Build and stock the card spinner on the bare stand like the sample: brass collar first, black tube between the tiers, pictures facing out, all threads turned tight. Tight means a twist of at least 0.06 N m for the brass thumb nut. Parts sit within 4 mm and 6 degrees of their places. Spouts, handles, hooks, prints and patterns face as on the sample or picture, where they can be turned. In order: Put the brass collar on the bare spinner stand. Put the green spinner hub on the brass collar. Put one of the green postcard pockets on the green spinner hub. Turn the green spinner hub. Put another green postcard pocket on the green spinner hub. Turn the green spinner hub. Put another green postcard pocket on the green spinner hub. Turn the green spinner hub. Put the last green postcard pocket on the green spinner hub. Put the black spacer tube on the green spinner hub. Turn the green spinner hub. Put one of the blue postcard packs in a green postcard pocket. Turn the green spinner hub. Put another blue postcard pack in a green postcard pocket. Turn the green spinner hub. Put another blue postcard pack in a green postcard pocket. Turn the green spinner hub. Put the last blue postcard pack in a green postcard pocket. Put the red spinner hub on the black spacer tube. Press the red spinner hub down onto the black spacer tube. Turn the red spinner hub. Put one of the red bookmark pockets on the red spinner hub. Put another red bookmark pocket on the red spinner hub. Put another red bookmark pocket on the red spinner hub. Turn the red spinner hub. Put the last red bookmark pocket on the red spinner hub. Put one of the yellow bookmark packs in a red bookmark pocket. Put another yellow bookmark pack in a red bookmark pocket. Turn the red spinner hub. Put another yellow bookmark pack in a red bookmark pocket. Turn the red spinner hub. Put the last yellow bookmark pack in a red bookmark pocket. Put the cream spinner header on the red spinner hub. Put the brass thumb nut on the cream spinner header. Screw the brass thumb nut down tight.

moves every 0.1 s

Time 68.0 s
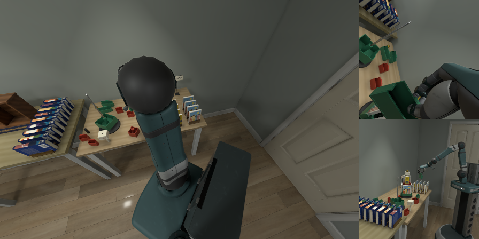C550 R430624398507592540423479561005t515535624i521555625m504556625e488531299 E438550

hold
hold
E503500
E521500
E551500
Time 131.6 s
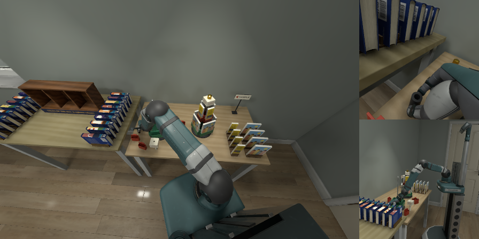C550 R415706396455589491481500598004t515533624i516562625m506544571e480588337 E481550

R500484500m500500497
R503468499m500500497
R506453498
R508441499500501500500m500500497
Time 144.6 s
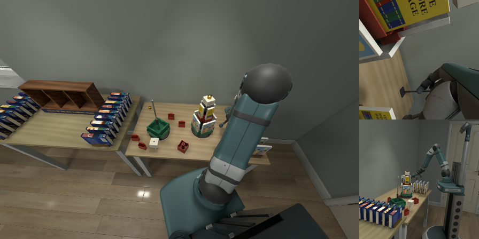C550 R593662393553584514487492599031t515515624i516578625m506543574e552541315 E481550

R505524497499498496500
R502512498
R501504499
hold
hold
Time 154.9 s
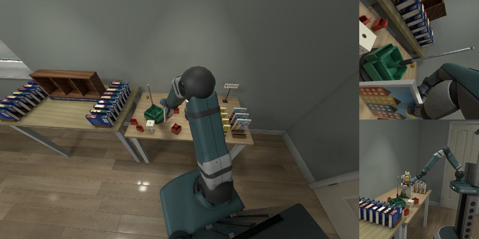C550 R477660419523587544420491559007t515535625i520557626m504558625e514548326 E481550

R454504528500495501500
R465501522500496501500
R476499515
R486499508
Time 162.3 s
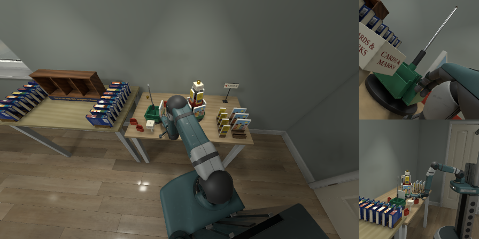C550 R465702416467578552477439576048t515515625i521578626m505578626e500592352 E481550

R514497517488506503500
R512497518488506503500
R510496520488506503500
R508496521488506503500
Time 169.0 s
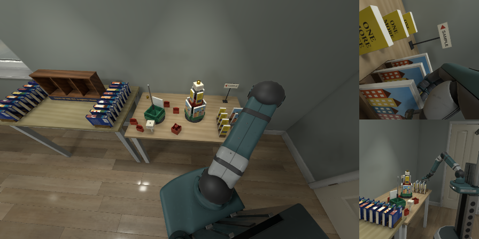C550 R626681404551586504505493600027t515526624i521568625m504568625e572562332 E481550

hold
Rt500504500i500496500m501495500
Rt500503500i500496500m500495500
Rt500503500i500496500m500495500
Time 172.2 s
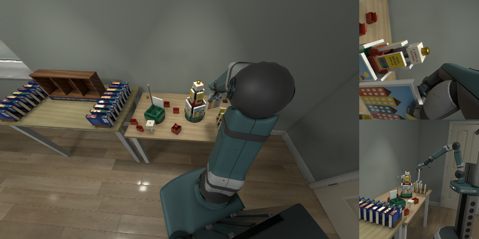C550 R558623412546584529458492590007t516534624i521556625m504556625e537532298 E481550

R431505502500486500500
R431508503500485500500
R432512503501485500500
R432514504501486500500
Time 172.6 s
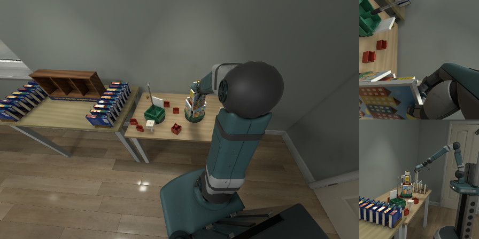C550 R531626413540583539440492580007t516534624i521556625m504556625e533533299 E481550

R433516504501486500500
R433518506501486500500
R434522507500487500500
R435525508500488501500
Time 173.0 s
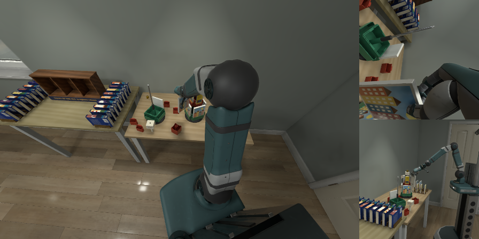C550 R504633416533583546426492567007t516534624i521556625m504556625e527535307 E481550

R437528510501489501500
R439531512501489500500
R442534514501490500500
R446537514501491500500
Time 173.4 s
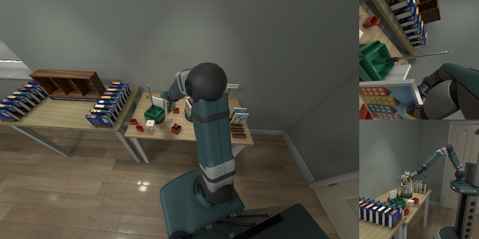C550 R480645421526582551417492555007t516534624i521556625m504556625e517543320 E481550

R454536513501493501500
R463532512501495501500
R474524509501497501500
R484517506501498500500
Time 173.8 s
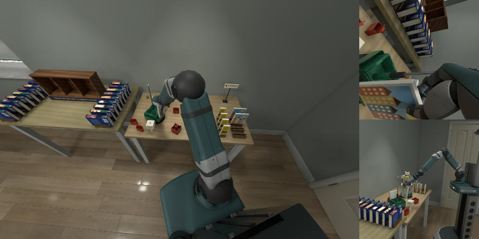C550 R465658426521582553413491549007t516534624i521556625m504556625e508553330 E481550

R492509502t500514495m500493496
hold
hold
R499500500500500500500
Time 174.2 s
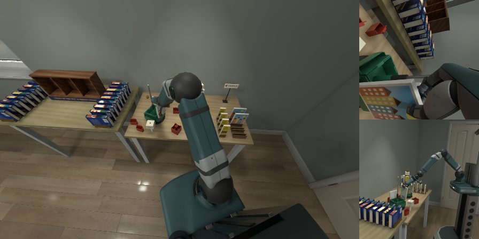C550 R463660427521582554413491548007t516534624i521556625m504555625e507555331 E481550

hold
R499499500
R495499500501497498500
R489499501503495496500
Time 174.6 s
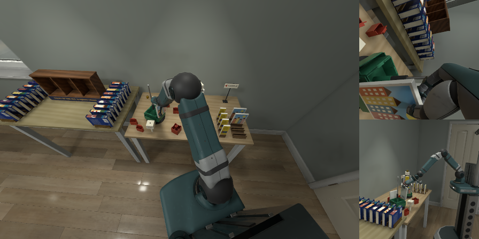C550 R461660427521581555412492546007t516534624i521556625m504555625e506556331 E481550

R486501502503494495500
R487503502502494496500
R491505501
R496507500
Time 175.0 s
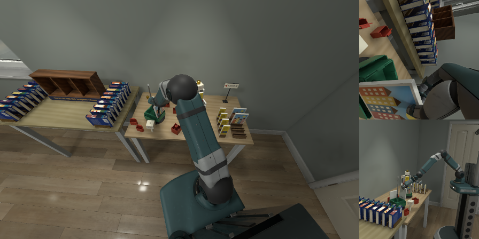C550 R457661427521578558408495539007t516534624i521556625m504555625e504558332 E481550

R498506498501499500500
R499504496
R499504497500500500500
R500506499
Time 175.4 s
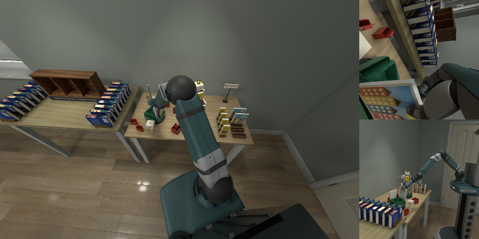C550 R456663427521578559408495539007t516534624i521556625m504555625e503559333 E481550

R500507500499501500500
R500505501
R500502500
hold
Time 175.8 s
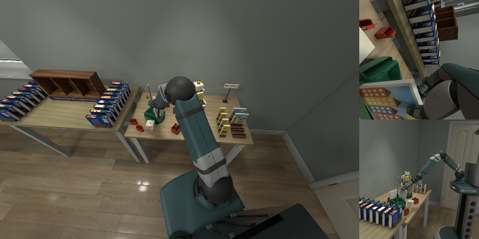C550 R456666427521579558408495539007t516534624i521556625m504555625e502560334 E481550

Rt499515496
hold
R500500500499501501500
R501503502497502502500
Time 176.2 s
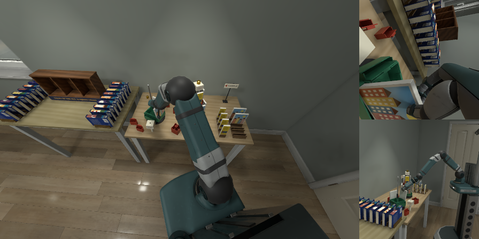C550 R456666427521579558408495540007t516534624i521556625m504555625e502560334 E481550

R502507504496504503500
R502510505495505503500
R502510505494505503500
R502511504495505503500
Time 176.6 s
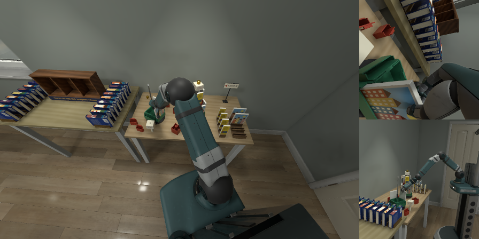C550 R457670428521584551411495546007t515534625i521556625m504555625e502563336 E481550

R502512502497504503500
R501508501
R501502500
hold
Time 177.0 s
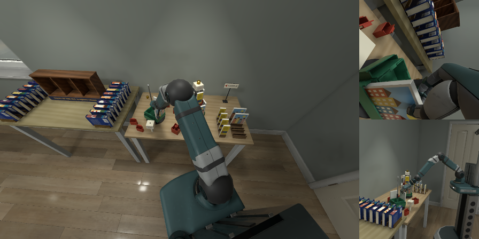C550 R457673429521585547413494549007t515534625i521556625m504555625e502565338 E481550

hold
hold
R500500500499500500500t500511497i499494498m501495498
Rt500504499i500498499m500498499
R500500500500500500500t500499500i500501500m500501500
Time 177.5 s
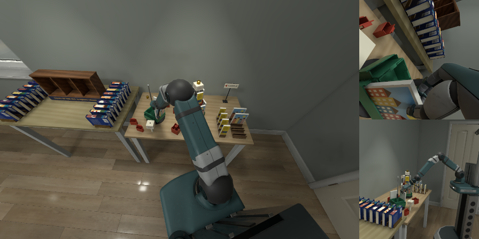C550 R457673429521586547413494550008t516533625i521556625m504556625e502565338 E481550

Rt500497500i500503500m500503500
Rt500495500i500505500m500505500
Rt500494499i500508500m500508500
Rt500498499i500506500
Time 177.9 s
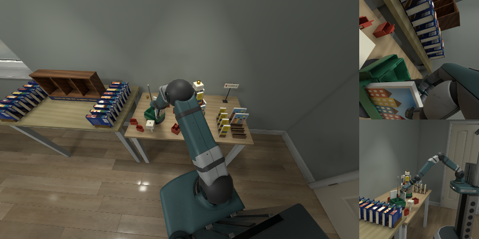C550 R457673429521586547413494549021t515527624i521563625m504563625e502565338 E481550

hold
Rt500501500
hold
hold
R500499500
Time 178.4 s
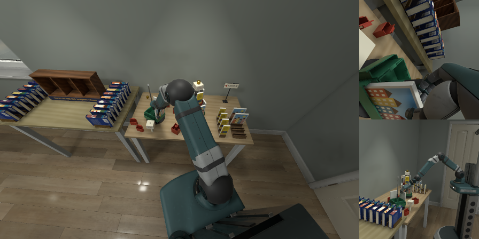C550 R457673429521586547413494549022t515528624i521565625m504565625e502565338 E481550

R500497500
R500488500
R499478497500500501500
R494472485502503507500
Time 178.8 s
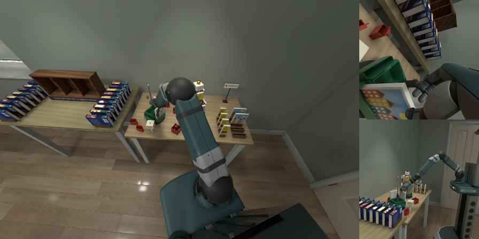C550 R457667428520586547414493550022t515528624i521565625m504565625e503562336 E481550

R491475473505505515500
R496490466506508520500
R505506466506509522500
R511518471505510523500
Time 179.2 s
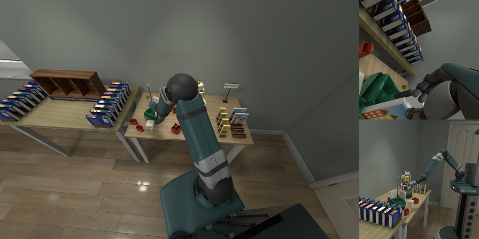C550 R456664415501585553426465557022t515528624i521565625m504565625e504555330 E481550

R514524477505510524500
R513531484505509524500
R509538490505508525500
R500546498505506524500
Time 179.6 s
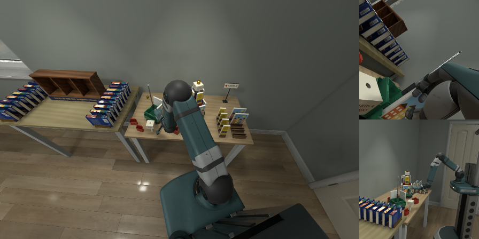C550 R459677409479577560451439562022t515528624i521565625m504565625e500566338 E481550

R493551502505504522500
R490548505504502516500
R492540505502500510500
R495531506501500505500
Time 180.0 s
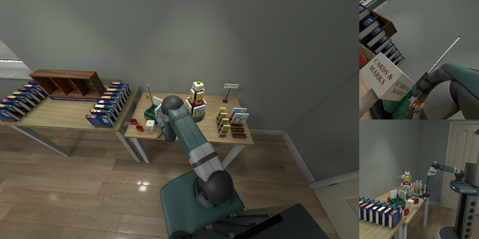C550 R455696411465569563466428560022t515528624i521565625m504565625e494591348 E481550

R498524507
R507513508497502500500
R516504510493504500500
R522498514491506501500
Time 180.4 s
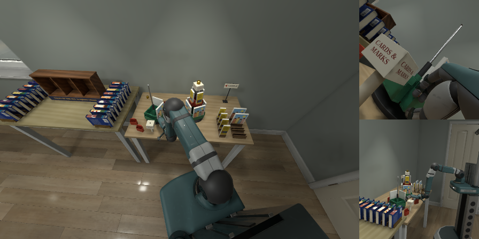C550 R459700415466572560470431566022t515528624i521565625m504565625e495596351 E481550

R524498517489507501500
R523497520488507501500
R520497522488507501500
R516497524489506501500
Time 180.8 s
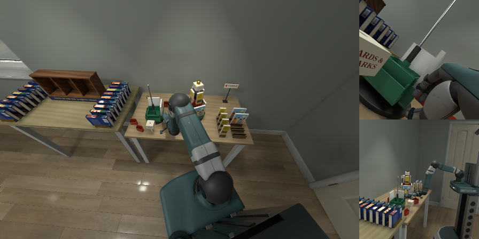C550 R467700423470581550478443579022t515528624i521564625m504565625e502590352 E481550

R514498525489506501500i500501500
R511498525489506502500i500502501
R508498525490505502500
R504497525491504501500
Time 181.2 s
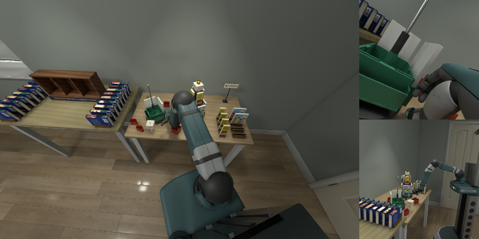C550 R471700433472587540485455588022t515528624i521566626m504565625e506587353 E481550

R502498524492504501500
R500498521493503501500
R500497515494502501500i500500499
R503490505497502501500
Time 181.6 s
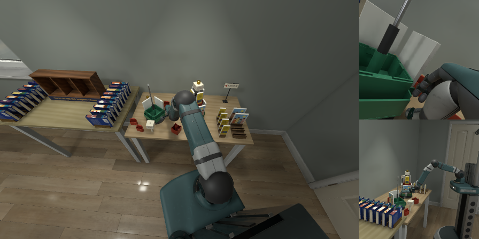C550 R471698440472591532490464593022t515528624i521566625m504565625e507588353 E481550

R507483496i500499500
R507481492
R505484493
R503492496
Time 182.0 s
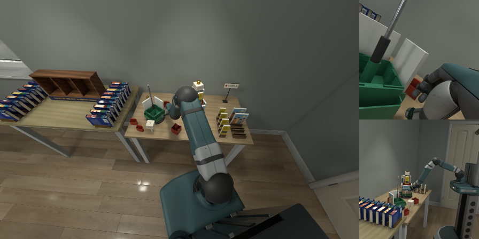C550 R473691438472590533491463593022t515528624i521565626m504565625e509581351 E481550

hold
hold
R500499501500500500500
R501498501t500498500i500503500m500503500
R503490507500500499500
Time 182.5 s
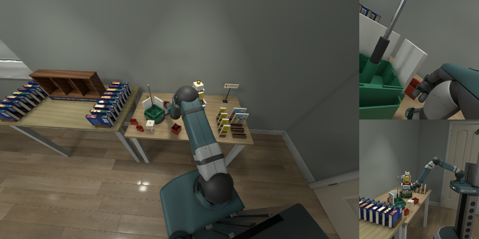C550 R473691438472590533491464593023t515528624i521566626m504566625e509580351 E481550

R507480514500501498500
R513465522500501497500
R519455528500502496500
R524449532500502495500
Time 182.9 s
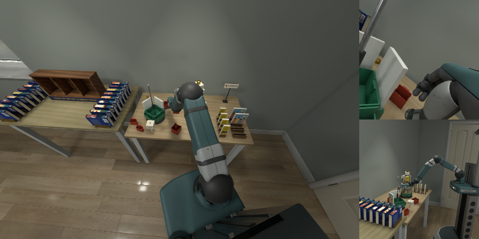C550 R478678446477591533491464593027t515526624i521568626m504568625e513573348 E481550

R528449532500502494500
R532449530500502494500
R536450528500502494500
R540453527500503494500
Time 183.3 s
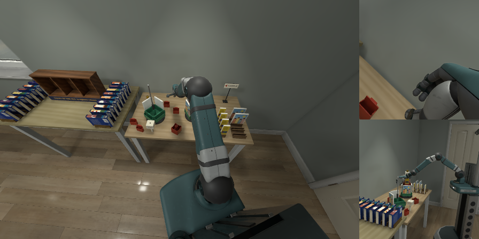C550 R491657459486593534490465593027t515526624i521568626m504568625e520566346 E481550

R544456526499503493500
R548459524499503493500
R551463521499503493500
R555467519499503493500
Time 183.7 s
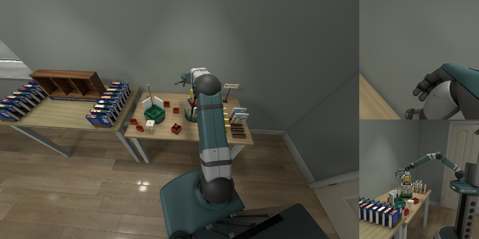C550 R511640469496594533491467594027t515526624i521568626m504568625e527564345 E481550

R559472517499504493500
R563479514499504493500
R565485511498504492500
R565492507498504492500
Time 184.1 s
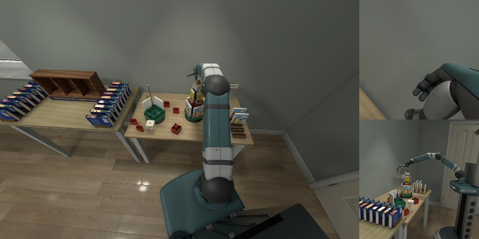C550 R536630476508595530493470595027t515526624i521568626m504568625e536566347 E481550

R567497504498504493500
R567504500498504493500
R567508496497504493500
R566514492497504493500
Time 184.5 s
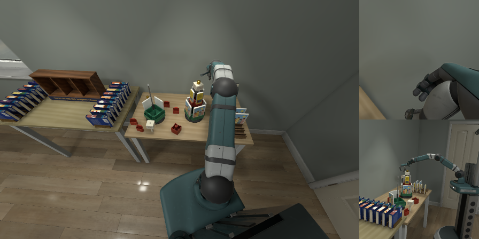C550 R564631476519595526496474597027t515526624i521568626m504568625e545571349 E481550

R564517488497504493500
R562521484497503493500
R560524481497503494500
R558526476496503494500
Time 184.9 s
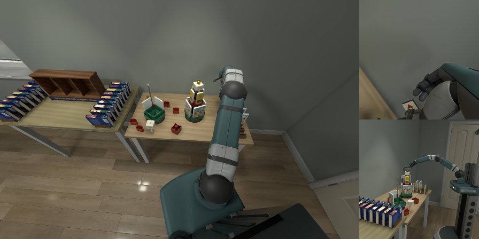C550 R590639470529593521498479598027t515526624i521568626m504568625e555574349 E481550

R554528471496503495500
R550529466496503495500
R547530461496503495500
R541529456496503495500
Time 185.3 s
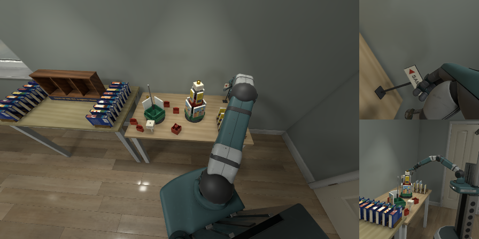C550 R611652456537592514501484599027t515526624i521568626m504568625e563573345 E481550

R536528451496502495500
R528526446496502495500
R522524443496502496500
R514519446496502497500
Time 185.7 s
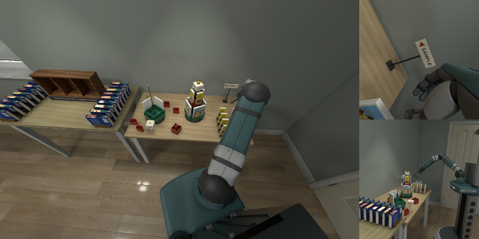C550 R624663435544590508503489599027t515526624i521568626m504568625e568567338 E481550

R508514453496502498500
R504509466497501498500
R502506477
R501503488
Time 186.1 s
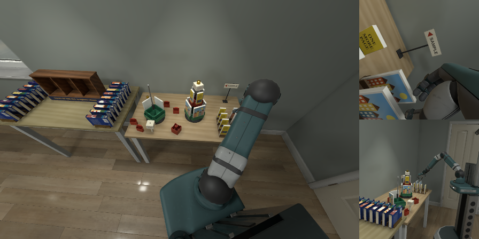C550 R626667420546588504505493600027t515526624i521568626m504568625e569561333 E481550

hold
hold
hold
R502510501
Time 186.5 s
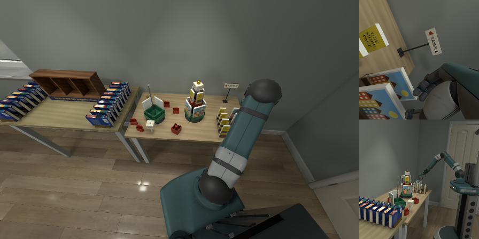C550 R626668419546588504505493600027t515526624i521568626m504568625e569561333 E481550

R502519502500501501500
R502524502
R501523501
R500519500
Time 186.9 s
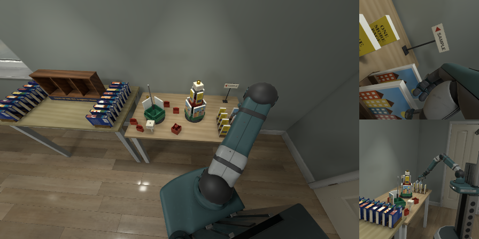C550 R627677419546589503506493600027t515526624i521568626m504568625e572567336 E481550

R500515500
R500509500
hold
R499500500
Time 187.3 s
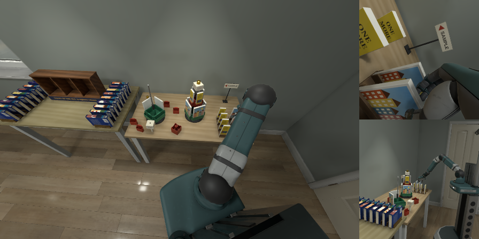C550 R627680419546589504506493600027t515526624i521568626m504568625e573569338 E481550

hold
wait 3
R499500500
hold
hold
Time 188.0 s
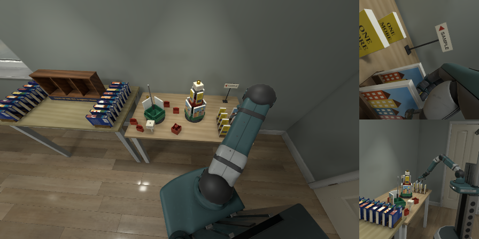C550 R627680419546589504506493600027t515526624i521568626m504568625e572569338 E481550

hold
Rt500505500i500494500m500496500
hold
Ri500494499m500496500
Rt500503500i500494499m500495500
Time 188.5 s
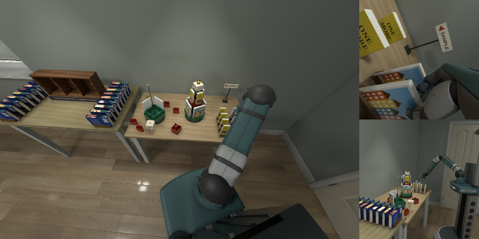C550 R627680419546589504506493600017t515531624i521561625m504564625e572569338 E481550

Rt500503500i500495500
Rt500503500m500495500
Rt500504500i500496500m500495500
Rt500499500i500499500m500495500
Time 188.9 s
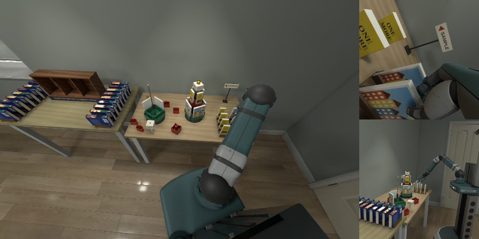C550 R627680419546589504506493600010t515533625i521557626m504558625e572569338 E481550

Rt499500500i500499500m501500500
Rt500507498i500496498m500499499
Rt501514496i499492497m500498498
Rt502517495i499490496m500496498
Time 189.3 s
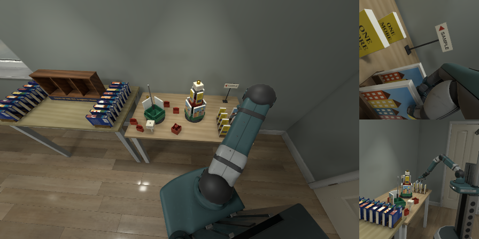C550 R627680419546589504506493600008t515534624i521556625m504558625e572569338 E481550

R500494500t502515495
R500482500i500490496m500495498
R499466503500499500500
R497449507
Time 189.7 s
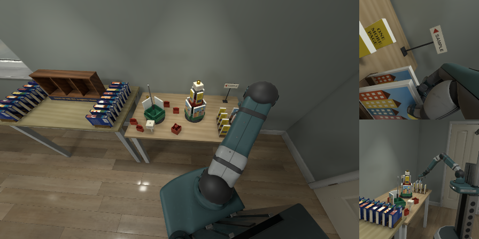C550 R626671420546589504505493600007t516535624i522556625m504557625e571565335 E481550

R493439512500498500500
R489435515500497500500
R485435515500497500500
R482435514500497501500
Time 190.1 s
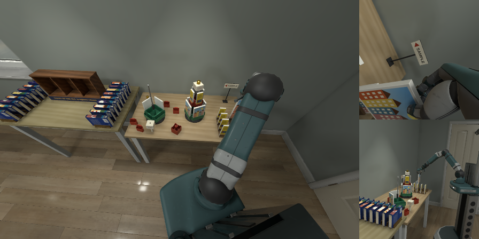C550 R621644426545589506501493600007t516535624i522556625m504557625e564554329 E481550

R478436512500496501500
R475436510500496500500
R472437506500496500500
R469438504500496501500
